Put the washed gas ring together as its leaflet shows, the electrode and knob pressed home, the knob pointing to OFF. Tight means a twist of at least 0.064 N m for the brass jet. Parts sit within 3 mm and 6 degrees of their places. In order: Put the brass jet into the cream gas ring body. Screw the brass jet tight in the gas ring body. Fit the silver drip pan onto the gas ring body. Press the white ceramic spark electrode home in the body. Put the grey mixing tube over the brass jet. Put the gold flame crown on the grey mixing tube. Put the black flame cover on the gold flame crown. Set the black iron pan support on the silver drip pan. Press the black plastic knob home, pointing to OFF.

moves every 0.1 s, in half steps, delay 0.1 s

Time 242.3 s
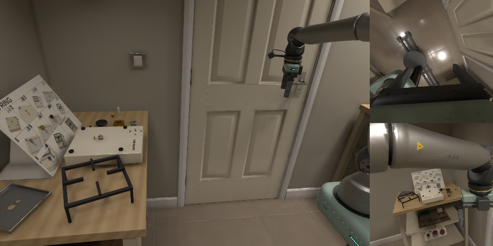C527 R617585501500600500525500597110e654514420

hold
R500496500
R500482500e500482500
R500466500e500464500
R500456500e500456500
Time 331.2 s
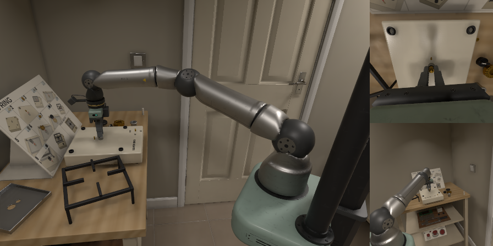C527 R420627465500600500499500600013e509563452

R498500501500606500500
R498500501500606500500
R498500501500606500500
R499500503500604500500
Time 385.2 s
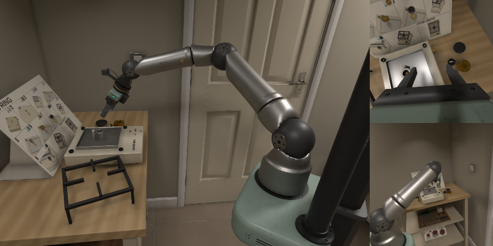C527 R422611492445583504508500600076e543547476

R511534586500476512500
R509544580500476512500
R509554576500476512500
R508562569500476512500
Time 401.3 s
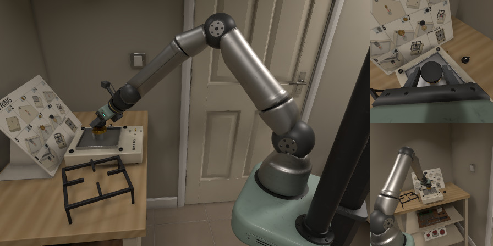C527 R418613465431567528538500593057e529518437

R500516500
R501514502
R500510500
R499506498
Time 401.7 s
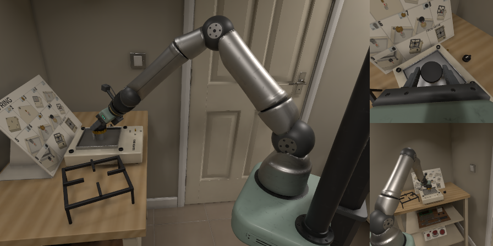C527 R419616466432568528538500593057e529520439

R500502500
hold
hold
R500504500500498500512
hold
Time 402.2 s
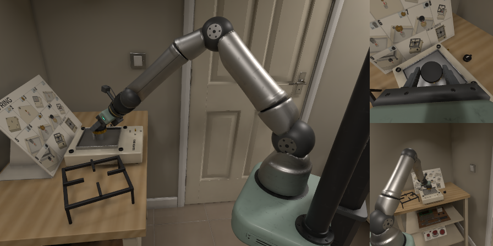C527 R418617465431567528538500593057e529521440

hold
hold
hold
hold
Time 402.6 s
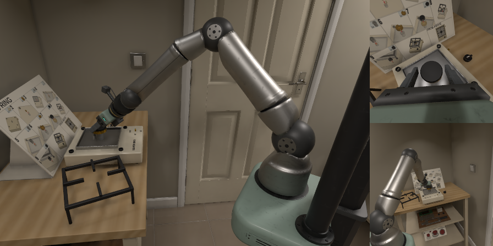C527 R418617465431567528537500593069e529521441

R502494499
R503488498499500498500
R506480494498496497500
R507476492500492496500e504476463
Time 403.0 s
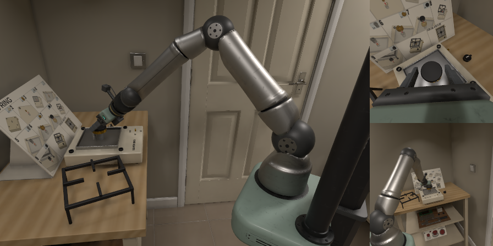C527 R419615465432568526536500593069e529519437

R507474489500492496500e505478469
R507476480499488494500e523488512
R507474468498484492500
R512476465497482490463
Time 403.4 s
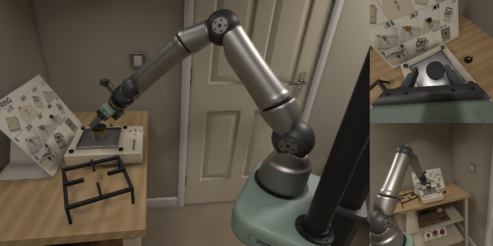C527 R421609460433572519527499596069e534516439

R515480443496476489500
R521488416496470486500
R525496403498466485500
R525504395499464482500
